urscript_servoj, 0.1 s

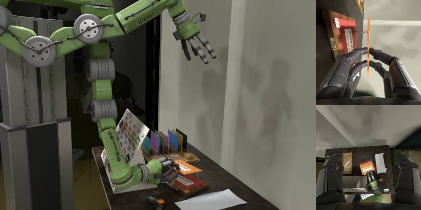R joints -56 57 48 17 151 107 -127, 464 405 563, 23 50 -83, 87 -48 -5, 126, tips 18 -74 147, 18 74 147, -18 74 147, -18 -74 147. L joints -20 9 -8 56 64 115 86, 407 341 95, 17 98 -14, 2 13 99, 0, tips 18 6 145, 18 -7 146, -18 -6 146, -18 7 145. Torso joints 816. Base. Camera 1063 -484 578, -66 72 -20, 73 68 2
servoj([-0.9726, 0.9944, 0.8302, 0.2907, 2.6409, 1.8614, -2.2161]) # right
rq_move(0) # right
set_thumb([0.018, -0.074, 0.147]) # right
set_index([0.018, 0.074, 0.147]) # right
set_middle([-0.018, 0.074, 0.147]) # right
set_ring([-0.018, -0.074, 0.147]) # right
servoj([-0.3493, 0.1548, -0.1422, 0.9783, 1.1121, 2.0088, 1.5045]) # left
rq_move(255) # left
set_thumb([0.018, 0.006, 0.145]) # left
set_index([0.018, -0.007, 0.146]) # left
set_middle([-0.018, -0.006, 0.146]) # left
set_ring([-0.018, 0.007, 0.145]) # left
set_torso([0.816])
set_base([0.000, 0.000, 0.0000])

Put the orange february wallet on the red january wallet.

servoj([-0.9719, 0.9950, 0.8294, 0.2906, 2.6417, 1.8609, -2.2164]) # right
servoj([-0.3420, 0.1539, -0.1417, 0.9793, 1.1153, 1.9992, 1.5078]) # left
set_thumb([0.018, -0.017, 0.131]) # left
set_index([0.018, 0.028, 0.122]) # left
set_middle([-0.018, 0.029, 0.122]) # left
set_ring([-0.018, -0.026, 0.123]) # left
